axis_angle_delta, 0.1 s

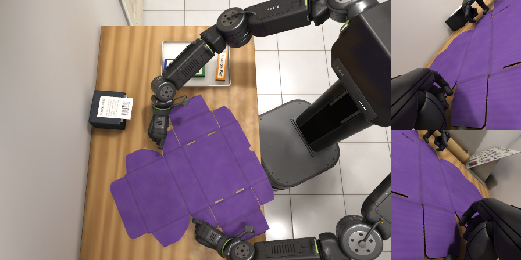R 661 -169 4, 12 16 -98, 57 80 20, 31, tips 11 9 91, 13 68 91, 5 37 62, -8 34 56, -18 33 50. L 661 164 4, 12 -17 -98, -56 80 -21, 31, tips 11 -9 91, 13 -69 91, 5 -37 63, -8 -34 56, -18 -33 50. Base. Camera 666 109 1056, -11 -24 -96, -90 43 0

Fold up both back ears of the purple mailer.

right position: 0.0 0.5 0.1; rotation: 0.98 -0.21 0.03 0.4; gripper: 3.1; thumb: 0.4 0.0 0.0; index: 0.0 0.1 0.0; middle: 0.0 0.0 0.0; ring: 0.0 0.0 0.0; little: 0.1 -0.1 -0.1
left position: 0.0 -0.4 0.1; rotation: -0.99 -0.15 -0.04 0.4; gripper: 3.0; thumb: 0.3 0.0 0.0; index: 0.0 0.0 0.0; middle: 0.1 0.0 0.0; ring: 0.0 0.0 0.0; little: 0.1 0.0 0.0
base: 0.0 0.0 0.0
